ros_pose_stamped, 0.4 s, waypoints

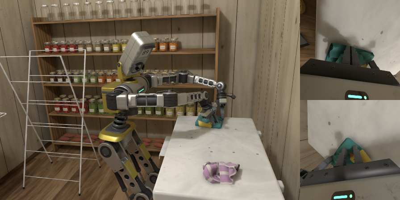R 543 165 889, 38 25 -89, -51 -75 -42, 20. L 575 293 883, 11 -33 -94, 22 -91 35, 3. Base. Camera 724 -1401 1535, -35 89 -30, 93 36 -4
right_pose: {position: {x: 0.5434, y: 0.1650, z: 0.8893}, orientation: {x: -0.923, y: 0.306, z: -0.145, w: 0.182}}
right_gripper: {position: 0.0200}
left_pose: {position: {x: 0.5754, y: 0.2929, z: 0.8833}, orientation: {x: 0.977, y: 0.120, z: 0.037, w: 0.173}}
left_gripper: {position: 0.0026}
base: {forward: 0.0000, left: 0.0000, turn_left: 0.000}

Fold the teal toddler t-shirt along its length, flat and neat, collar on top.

right_pose: {position: {x: 0.5447, y: 0.1654, z: 0.8828}, orientation: {x: -0.924, y: 0.306, z: -0.146, w: 0.179}}
left_pose: {position: {x: 0.5754, y: 0.2929, z: 0.8834}, orientation: {x: 0.978, y: 0.117, z: 0.037, w: 0.171}}
left_gripper: {position: 0.0055}
base: {forward: 0.0000, left: 0.0001, turn_left: 0.000}
